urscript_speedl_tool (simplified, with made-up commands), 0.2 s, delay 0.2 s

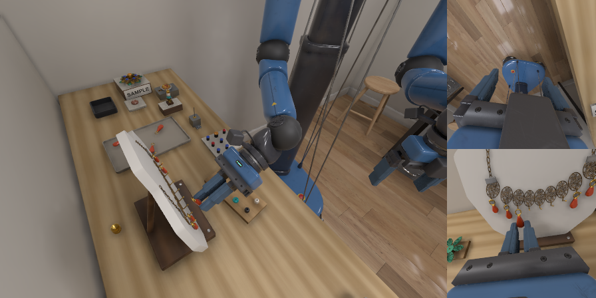R -24 398 213, -74 45 -49, -56 -1 83, 14. L 426 387 268, 0 100 0, -99 0 13, 94. Base. Camera 509, 3 74 67, 100 -4 0

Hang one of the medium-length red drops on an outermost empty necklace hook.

right: speedl(in_tool([-0.004, -0.001, 0.030, 0.00, 0.00, 0.00]), a=5)
right: rq_move(255)
left: speedl(in_tool([0.000, 0.000, 0.000, 0.00, 0.00, 0.00]), a=5)
left: rq_move(0)
set_base([0.000, 0.000, 0.00])
